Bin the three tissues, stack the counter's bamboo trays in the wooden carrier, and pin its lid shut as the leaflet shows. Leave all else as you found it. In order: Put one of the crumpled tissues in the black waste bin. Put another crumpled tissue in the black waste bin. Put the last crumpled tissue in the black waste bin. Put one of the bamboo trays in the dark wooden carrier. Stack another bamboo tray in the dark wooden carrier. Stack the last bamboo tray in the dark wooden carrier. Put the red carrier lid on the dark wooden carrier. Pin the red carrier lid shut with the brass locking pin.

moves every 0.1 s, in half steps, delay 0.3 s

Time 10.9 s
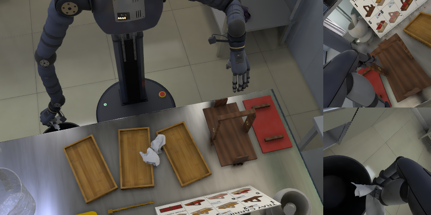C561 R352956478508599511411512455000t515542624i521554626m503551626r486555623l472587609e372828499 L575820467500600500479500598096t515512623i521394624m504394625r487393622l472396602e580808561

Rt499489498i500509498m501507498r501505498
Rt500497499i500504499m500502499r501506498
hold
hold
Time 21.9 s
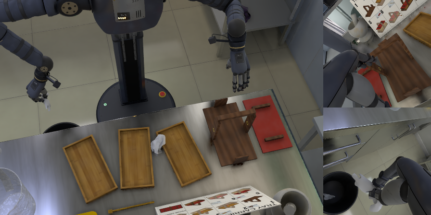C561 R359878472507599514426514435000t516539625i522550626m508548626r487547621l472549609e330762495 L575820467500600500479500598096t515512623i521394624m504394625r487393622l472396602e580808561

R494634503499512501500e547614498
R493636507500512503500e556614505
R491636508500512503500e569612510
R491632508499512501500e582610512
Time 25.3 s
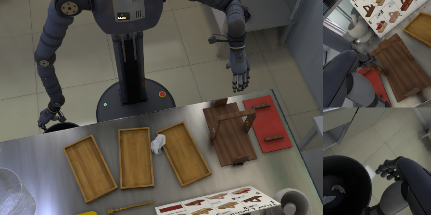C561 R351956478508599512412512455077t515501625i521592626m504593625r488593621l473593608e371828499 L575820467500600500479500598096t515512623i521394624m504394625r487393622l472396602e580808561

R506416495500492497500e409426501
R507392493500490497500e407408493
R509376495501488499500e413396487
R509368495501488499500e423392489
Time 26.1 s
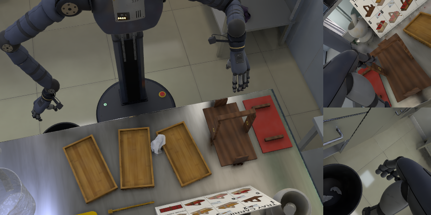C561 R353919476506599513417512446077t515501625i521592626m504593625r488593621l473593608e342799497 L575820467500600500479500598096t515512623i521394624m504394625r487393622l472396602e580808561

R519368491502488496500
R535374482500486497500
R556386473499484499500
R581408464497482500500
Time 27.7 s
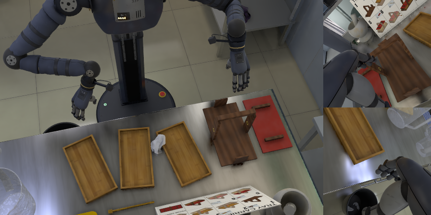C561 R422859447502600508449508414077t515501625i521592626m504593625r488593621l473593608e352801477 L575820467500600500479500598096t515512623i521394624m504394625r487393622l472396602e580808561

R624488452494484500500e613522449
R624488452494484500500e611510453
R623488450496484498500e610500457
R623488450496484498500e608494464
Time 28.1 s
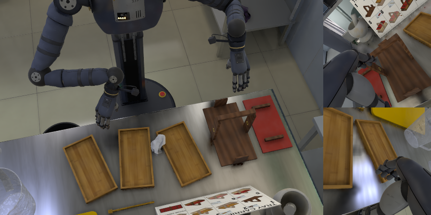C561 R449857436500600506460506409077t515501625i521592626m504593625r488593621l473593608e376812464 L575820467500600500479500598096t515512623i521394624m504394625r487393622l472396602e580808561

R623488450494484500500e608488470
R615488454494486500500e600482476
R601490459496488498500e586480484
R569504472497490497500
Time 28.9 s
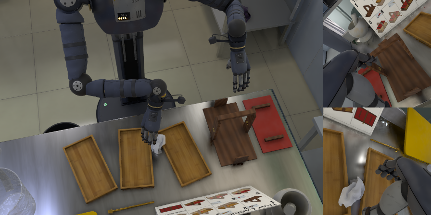C561 R495854418500600501479501402077t515501625i521592626m504593625r488593621l473593608e419809451 L575820467500600500479500598096t515512623i521394624m504394625r487393622l472396602e580808561

hold
R506514500t500502500i500498500m500498500r500497500l499497501
R508528500t500504500i500496500m500495500r500495500l499495501
R510544502t500504500r500495500l500494501
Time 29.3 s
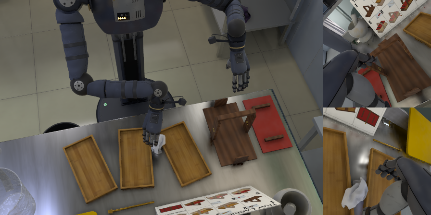C561 R496856417500600500479500402077t515501625i521592626m504593625r488593621l473593608e421810451 L575820467500600500479500598096t515512623i521394624m504394625r487393622l472396602e580808561

R511554501t500504500i500496500m500495500r500495500
R508556500t500504500i500496500m500495500r500495500l499501499
R504550502t500504500i500496500m500495500r500495500l499503498e509508510
R501542501t500504500i500496500m500495500r500495500l499503498
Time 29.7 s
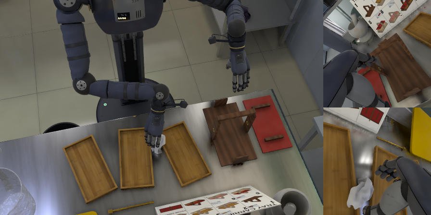C561 R498863417500600500479500402069t515505625i521589626m504589625r488589621l473584611e422812453 L575820467500600500479500598096t515512623i521394624m504394625r487393622l472396602e580808561

R500532500t500504500i500496500m500495500r500495500l499503498
R500518500t500504500i500496500m500495500r500495500l499506498
Rt500504500i500495500m500495500r500495500l499508498
Rt500504500i500495500m500495500r500495500
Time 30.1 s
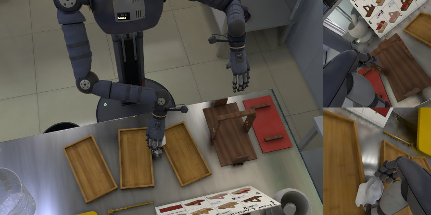C561 R499873418500600500479500402059t515509625i521584626m504583625r488583621l473583611e425814456 L575820467500600500479500598096t515512623i521394624m504394625r487393622l472396602e580808561

Rt500504500i500495500m500495500r500495500
Rt500504500i500495500m500495500r500495500
Rt500504500i500495500m500495500r500495500
Rt500504500i500494500m500495500r500495500
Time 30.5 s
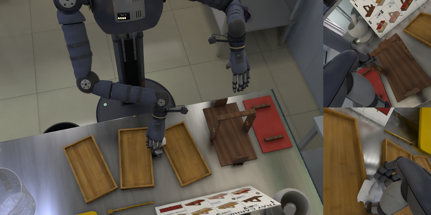C561 R499875417500600500479500402049t515514625i521578626m504577625r488576621l473589609e425815457 L575820467500600500479500598096t515512623i521394624m504394625r487393622l472396602e580808561

Rt499504500i500494500m500495500r500495500
Rt499504500i500494500m500495500r500495500
Rt500504500i500494500m500495500r500495500
Rt500505500i500494500m500495500r500495500
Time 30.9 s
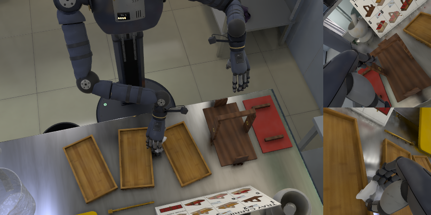C561 R499875417500600500479500402038t516518625i521572626m504570625r488570621l472590609e425815457 L575820467500600500479500598096t515512623i521394624m504394625r487393622l472396602e580808561

Rt500505500i500494500m500495500r500495500
Rt500505500i500494500m500495500r500495500
Rt500505500i500494500m500495500r500495500
Rt500505500i500494500m500495500r500495500
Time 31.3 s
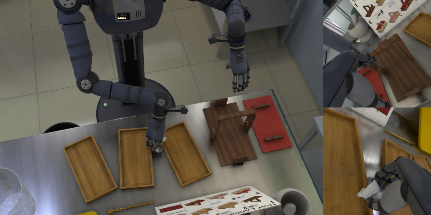C561 R499875417500600500479500402026t515523625i521564626m504564625r488564622l472590609e425815457 L575820467500600500479500598096t515512623i521394624m504394625r487393622l472396602e580808561

Rt500505500i500493500m500495500r500495500
Rt500505500i500493500m500495500r500495500
Rt500505500i500493499m500494500r500495500
Rt500505500i500492498m500494500r500495500
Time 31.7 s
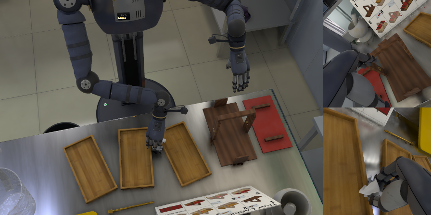C561 R499875417500600500479500402014t515529625i521557626m504558626r488558622l472590609e425815457 L575820467500600500479500598096t515512623i521394624m504394625r487393622l472396602e580808561

R499498501t500505500m500494500r500495500
R499482501t500505499i500497499m500494499r500495500
R500462500t500506499r500496500
R499432499t500507500i500499500
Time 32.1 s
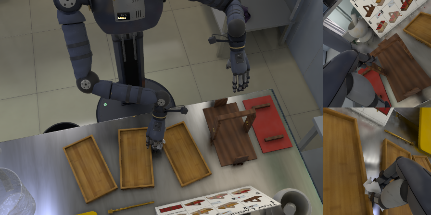C561 R499875417500600500479500402001t515534625i521549625m504551626r488552622l472590609e425815457 L575820467500600500479500598096t515512623i521394624m504394625r487393622l472396602e580808561

R493412501t500507498i500497499e487476474
R465410513500504500500t502520492i499489495m500495497l500499500e466480474
R431426528503508500500t504532484i497481491m501491495e440492484
R398462539506512500500t504535482i496480490m501490495l500498500e415508502
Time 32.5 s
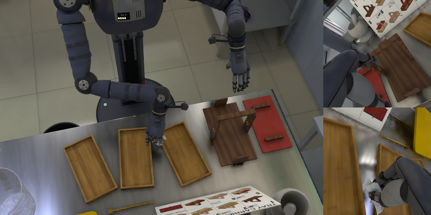C561 R499864418500600500479500402000t515536626i521549625m504547625r488547622l472590609e424813455 L575820467500600500479500598096t515512623i521394624m504394625r487393622l472396602e580808561

R377496547506516500500l500498501e397518518
R370514551504518502500l500497501e388520529
R370516551504516502500e386512536
R370516551506516500500m501491495l501500500e383504541
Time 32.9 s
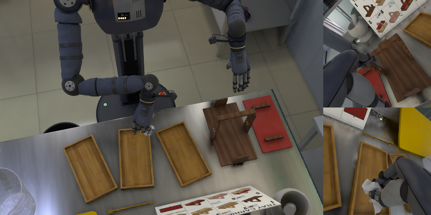C561 R483851424501600502473502404000t515538624i523549625m505547625r488547622l472588609e411811452 L575820467500600500479500598096t515512623i521394624m504394625r487393622l472396602e580808561

R370516551506516500500l500501500e382496548
R369518552506518500500e384484554
R369516552506518500500l500501500e383470558
R372516552506516500500i496480490e385458561
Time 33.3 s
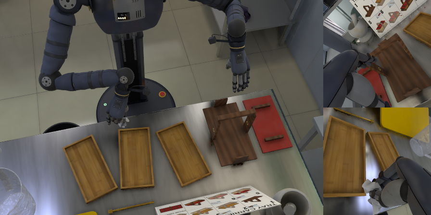C561 R455854435502600504462505408000t515538624i522549625m504546625r488547622l473587610e387814459 L575820467500600500479500598096t515512623i521394624m504394625r487393622l472396602e580808561

R373516551504516502500e388442564
R373514551504516502500
R373514551506516500500
R372514549506516500500
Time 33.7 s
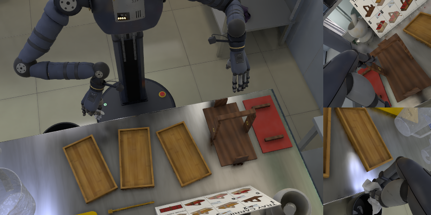C561 R430857444503600507452508413000t515538624i522549625m504546625r488547622l472588610e361808471 L575820467500600500479500598096t515512623i521394624m504394625r487393622l472396602e580808561

R372514549506516500500
R373514551506516500500
R373516551504516499500
R376528548503516500500
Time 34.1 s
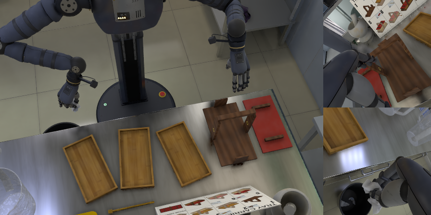C561 R399861457504599511440511420000t515538624i522549625m504546625r488547622l472588610e339788486 L575820467500600500479500598096t515512623i521394624m504394625r487393622l472396602e580808561

R380544547504518502500
R398570542504518502500
R415594534503518500500
R442614526501516501500
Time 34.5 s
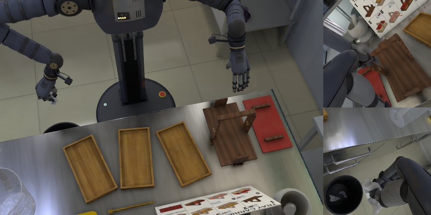C561 R372866467505599513431513429000t515538624i522549625m504546625r488547622l472588610e330762494 L575820467500600500479500598096t515512623i521394624m504394625r487393622l472396602e580808561

R464626517501514501500
R481634512500512500500e525614501
R490636509499512501500e535618500
R494636505498512504500e547618504
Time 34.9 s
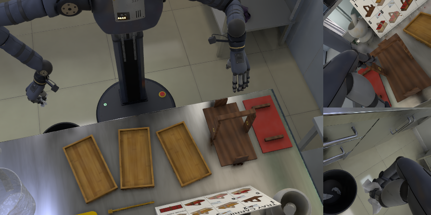C561 R356888474507599514423514438000t515538624i522549625m504546625r488547622l472588610e330766495 L575820467500600500479500598096t515512623i521394624m504394625r487393622l472396602e580808561

R494636505500512503500e556616508
R493634507500512503500e567612512
R493632507500512503500e579612512
R493618507499510501500e586600511
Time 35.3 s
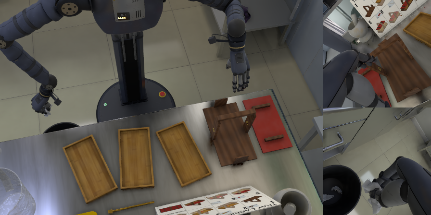C561 R354917476508599513418514445000t515539624i522549625m504546625r488547622l472588610e338791496 L575820467500600500479500598096t515512623i521394624m504394625r487393622l472396602e580808561

R493602504499510501500e593590510
R491580502498508504500e589574508
R496560501500506503500
R496534501
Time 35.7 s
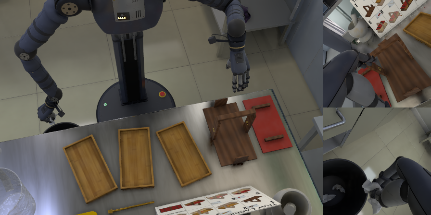C561 R352945477509599512413514452000t515539624i522549625m504546625r488547622l472588610e354815498 L575820467500600500479500598096t515512623i521394624m504394625r487393622l472396602e580808561

R497512500
R497502500
hold
hold
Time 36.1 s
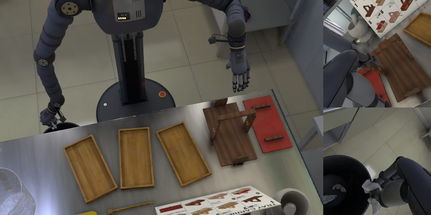C561 R352956478509599512412513455000t515539624i522549625m504546625r488547622l472588610e370827499 L575820467500600500479500598096t515512623i521394624m504394625r487393622l472396602e580808561

Rt504532484i497481491m501492495r499501500
Rt502515494i499497498m500507500r498511502l500503499
Rt500484501i500525503m499531502r497530503
Rt500463501i500542501m500544502r498541501l501504499
Rt500458501i499536500m500534500r500532499l501504499
Rt500473499i499518498r500518497l501504498
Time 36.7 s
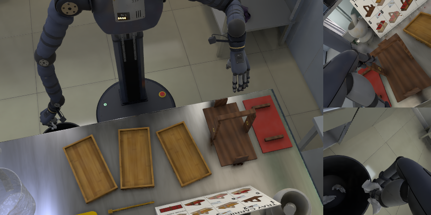C561 R352956478508599512412513455000t515539624i522550626m504547625r487549622l472588610e371828500 L575820467500600500479500598096t515512623i521394624m504394625r487393622l472396602e580808561

Ri499508498m500508498r501507498
Rm500505499r502505499l500502499
Ri500504499
hold
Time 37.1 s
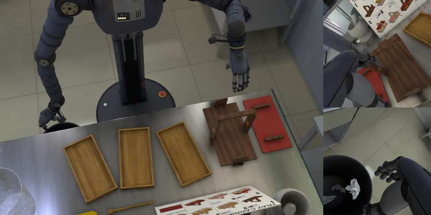C561 R351956478508599512412513455071t515502625i521588627m504588626r486589623l472592608e371828500 L575820467500600500479500598096t515512623i521394624m504394625r487393622l472396602e580808561

hold
hold
hold
hold
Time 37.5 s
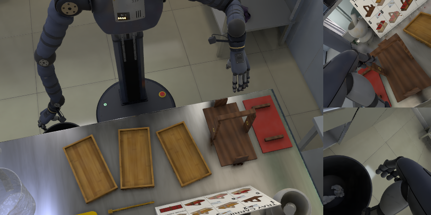C561 R351956478508599512412513455078t515500624i521593625m504593625r488593622l473591608e371828500 L575820467500600500479500598096t515512623i521394624m504394625r487393622l472396602e580808561

hold
hold
hold
hold
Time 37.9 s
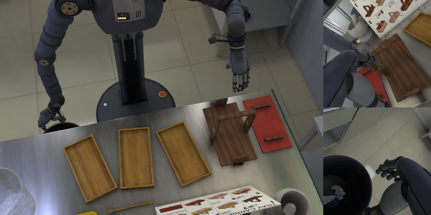C561 R351956478508599512412513455078t515500624i521593625m504593625r488594622l473591608e371828500 L575820467500600500479500598096t515512623i521394624m504394625r487393622l472396602e580808561

Li498500500m500512501r500507501l500501501
Li496500500m500543488r500533498l502518507
Li495500500m501559464r502562474l505549500
Lm502545454r502556453l507563474
Li498500500m502521465r503532452l505544454
Ll503517458
Lm501502493
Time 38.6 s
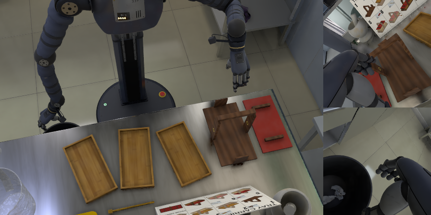C561 R351956478508599512412513455078t515500624i521593625m504593625r488594622l473591608e371828500 L575820467500600500479500598082t515512623i517394624m504436613r487429618l474417609e580808561

Lm500500495l501500497
Rm500499500 Lr501500498l501500498
Rt500498500i499503500m500489499r500494499l499502499
Rt500493500i497508500m501465484r500474493l501486502 Lr500500498l500500498
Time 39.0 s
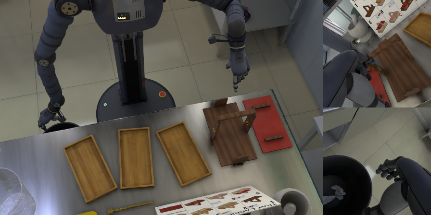C561 R351956478508599512412513455078t515500624i521593625m504593625r488594622l473591608e371828500 L575820467500600500479500598072t515512623i516395624m506457578r490461571l478461562e580808561

Rt500490499i495510499m502457465r501453473l505458492 Lr500500498l500500499
Rt500490499i496509498m502465453r502455451l507449467
Rr502473456l503465449
Rr501493475l501490461 Lr500499499
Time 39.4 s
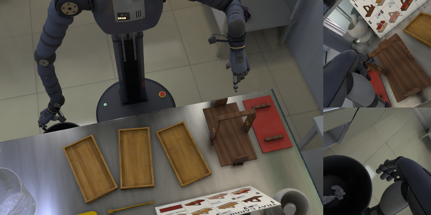C561 R351956478508599512412513455075t515498624i520597625m504579622r488585620l473587610e371828500 L575820467500600500479500598072t515512623i516395624m506456574r490461569l479461560e580808561

Rm500499495l499502481
Rr500500498
Rr500500498l500501497 Lr500500499
R500492500t500512501i499486502r500500496 Lt500493502i500507502
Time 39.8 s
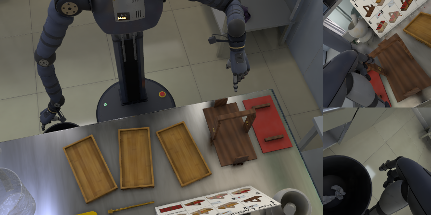C561 R351956478508599512412513455072t515488623i516605624m506544576r490540571l479537565e371828500 L575820467500600500479500598072t515512623i516395624m506456574r490461567l479461560e580808561

R501474499500498500500i499481502 L497498500t500488501i500511501
R501452499500496500500t500514501 L494494497t500489501i500512501
R503428497500494500500t500512500i500488500 L493492495t500489500i500512500
R504406496500492500500t500513500i500488500e410418487 L492492497t500490500i500512500
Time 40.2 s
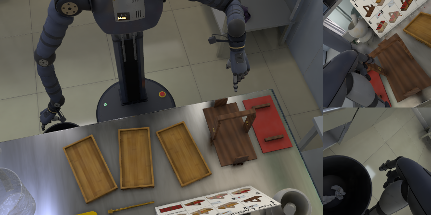C561 R351955478508599512412513455068t515490624i515603624m506544574r490540568l478539560e370827499 L575820467500600500479500598070t515511623i516396624m506456574r490460566l479461560e580808561

R507386493500492497500t500513500i500488500e410404485 L492490497t500488500i500512500
R509372495500490497500t500512500i500488500e417394486 L490488495t500489500i500512500
R509366495501490499500t500510500i500488500 L489488494t500490500i500512500
R507366493501490499500t500509500i500489500 L486486494t500490500i500512500
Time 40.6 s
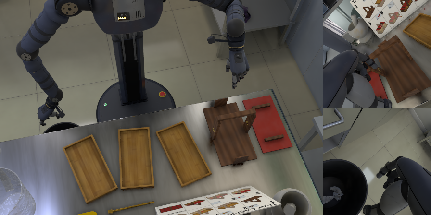C561 R352941477507599512413512451040t515508624i515582625m506544574r490540566l478539559e353814498 L573818466500600500479500598047t515496625i516413626m506456574r490460566l479461560e581807560

R507368493500488497500t500509500i500494500 L485484492t500491500i500512500
R507368493500488497500t500501500 L483482491t500491500i500505500
R507366493501490499500t501509498i502488497m500500498r500501498l501500499 L482482492t500490500i499505500
R510368491501490499500t500504500i500499500m501500500r500501500l501500500 L482482492t500495499i500507499m500500499
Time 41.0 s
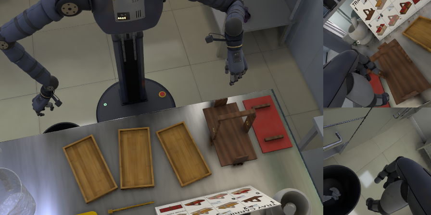C561 R354916476506599513417512446022t515520624i515569626m506544574r490540566l478539559e337791496 L571816465500600500479500598029t515485625i516426626m506456574r490460566l479461560e583806557

R516370482500488497500t501508498i501493498m500500499r500500499 L483482491t500499500i500501500m500501500
R524376470499484499500t500498501i499505501m500500501r500500501 L483484491t500496499i500504499m500501500
R533386453497482500500t499500501 L482484492t501486496i502511496m500500498r500499498l500499498
R545400437494482500500i499505501 L482482492t500499500i499500500m500499500r499500500l500499500
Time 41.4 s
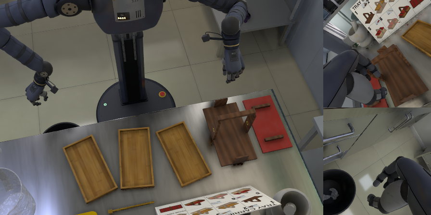C561 R355883474506599514422513439007t516529624i516559624m506544573r490540565l479539559e330766495 L567812463500600500479500598012t515473625i515436626m506456574r490460566l479461560e586804552

R555418423493482501500 L483482491t499502501i499495501
R561434412491480502500 L483482491t499506502r500500501l500500501
R565448405490480504500 L482482492
R565456403489480502500 L482482492
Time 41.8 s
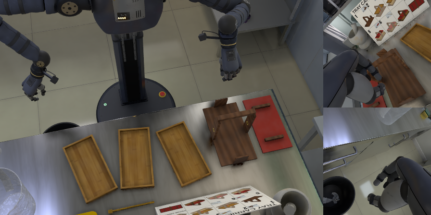C561 R362859465504599512430511429009t515529625i515563625m506544574r490540566l479539559e330746495 L563808461500600500479500598000t516465622i517444623m506457573r490460565l479461558e589802547

R568462403489480502500 L485484492
R568462403489480502500 L486486494
R568462403490480504500 L489488494
R565462405490480504500e528582453 L489488494
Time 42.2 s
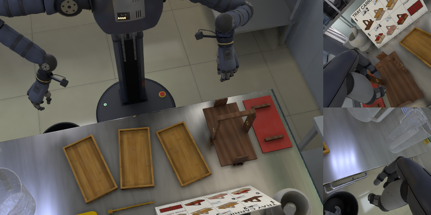C561 R376846445501600505441505419009t515530625i515564625m506544574r490540566l479539559e330753494 L560804459500600500479500598009t515470624i515436625m506456574r490460566l479461559e590799541

R561464412489482502500 L490490495e509486486
R553468422489484502500 L493492495e512478495
R541478444491488502500 L494494497e511478498
R526486466496492501500 L494496500e510482499
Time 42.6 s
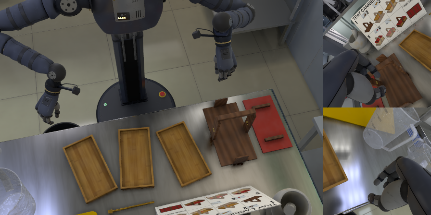C561 R390838424498600498454497411009t515530625i515564625m506544574r490540566l479539559e334772486 L557802458500600500479500598009t515470624i515436625m506456574r490460566l479461559e591798536

R511494485
hold
hold
hold
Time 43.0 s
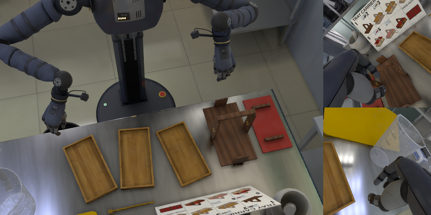C561 R399833411497600493462492408009t515530625i515564625m506544574r490540566l479539559e340781478 L556800457500600500479500598009t515470624i515436625m506456574r490460566l479461559e594794535

hold
L501500499
L499500496499500501500
L495498486498500504500
L490498474498498510500e495506480
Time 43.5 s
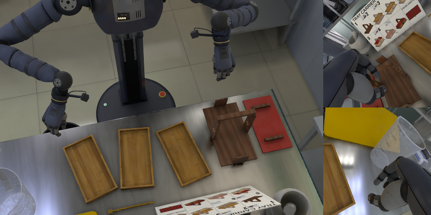C561 R400833410497600492463492408009t515530625i515564625m506544574r490540566l479539559e340782478 L556800457500600500479500598009t515470624i515436625m506456574r490460566l479461559e594794535

L483498461495498515500e491510473
L477498448493498520500e489514464
L470494438493498522500e487512450
L462490426493500522500e486508440
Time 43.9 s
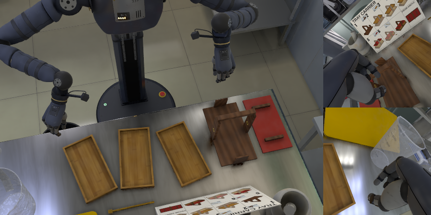C561 R400833411497600492463492408009t515530625i515564625m506544574r490540566l479539559e340781478 L554800454496600499478500598009t515470624i515436625m506456574r490460566l479461559e593794532

L453486416492500524500e481504431
L443482408492500527500e477500424
R500500500 L434476403492502527500e473492417
L424470402492504524500e469482409
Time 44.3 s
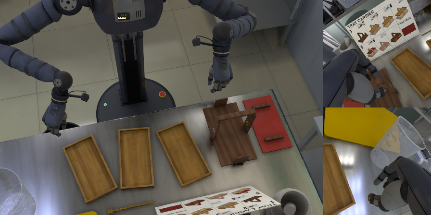C561 R400833411497600492463492408009t515530625i515564625m506544574r490540566l479539559e340782478 L549799443483598495477501597009t515470624i515436625m506456574r490460566l479461559e591797522

L414464400492504521500e466470406
L410460401492504518500e462460405
L405454405492502512500e459450407
L404450412491502508500e459436413
